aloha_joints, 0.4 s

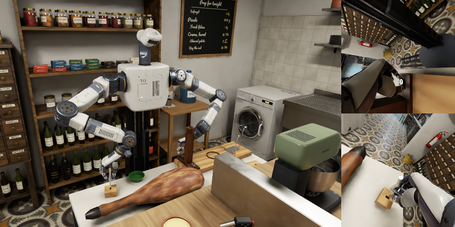R joints 68 55 -106 117 -124 103 -7, 369 -332 104, 0 0 -100, -23 -97 0, 8, tips 17 37 125, 23 60 124, 3 60 125, -12 70 122, -28 72 109. L joints 23 63 -66 119 91 -51 -112, 284 156 67, 28 -31 -91, 75 66 0, 12, tips 18 -28 125, 15 -67 126, 7 -44 74, -10 -40 66, -22 -39 59. Torso joints 819. Base. Camera 1429 -593 841, -82 46 -34, 49 87 3
[0.395, 1.099, -1.154, 2.079, 1.584, -0.893, -1.963, 0.13, 0.018, -0.028, 0.125, 0.015, -0.067, 0.126, 0.007, -0.044, 0.074, -0.010, -0.040, 0.066, -0.022, -0.039, 0.059, 1.184, 0.965, -1.853, 2.045, -2.156, 1.804, -0.114, 0.08, 0.017, 0.037, 0.125, 0.023, 0.060, 0.124, 0.003, 0.060, 0.125, -0.012, 0.070, 0.122, -0.028, 0.072, 0.109, 0.819, 0.000, 0.000, 0.000]

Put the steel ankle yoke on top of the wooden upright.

[0.402, 1.093, -1.154, 2.075, 1.591, -0.906, -1.976, 0.27, 0.000, -0.015, 0.122, 0.017, -0.071, 0.124, 0.006, -0.043, 0.074, -0.010, -0.040, 0.066, -0.021, -0.039, 0.059, 1.226, 0.960, -1.815, 2.090, -2.019, 1.863, 0.015, 0.00, 0.020, 0.066, 0.112, 0.021, 0.046, 0.118, 0.004, 0.048, 0.120, -0.012, 0.070, 0.122, -0.028, 0.072, 0.109, 0.818, 0.000, 0.000, 0.000]
